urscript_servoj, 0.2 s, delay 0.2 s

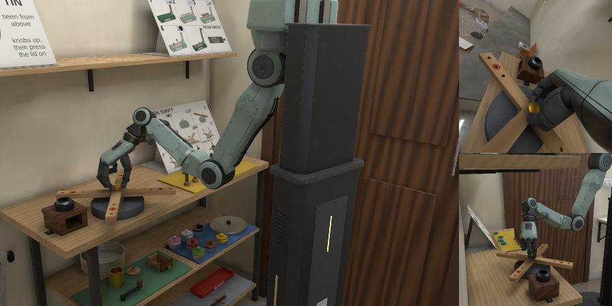R joints -21 21 99 32 -98 -49, 544 299 918, 0 0 -100, 16 99 0, 23, tips 18 32 148, 31 73 149, 8 75 148, -13 49 76. Torso joints 660. Base. Camera -822 855 1504, 75 -59 -30, -61 -79 2
servoj([-0.3640, 0.3715, 1.7274, 0.5503, -1.7179, -0.8547])
rq_move(203)
set_thumb([0.018, 0.032, 0.148])
set_index([0.031, 0.073, 0.149])
set_middle([0.008, 0.075, 0.148])
set_ring([-0.013, 0.049, 0.076])
set_torso([0.660])
set_base([0.000, 0.000, 0.0000])

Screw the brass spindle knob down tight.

servoj([-0.4865, 0.2475, 1.9187, 0.1541, -1.5411, -0.2217])
rq_move(237)
set_thumb([0.022, 0.053, 0.142])
set_index([0.029, 0.063, 0.146])
set_middle([0.007, 0.068, 0.146])
set_ring([-0.013, 0.050, 0.071])
set_base([0.000, 0.000, 0.0005])
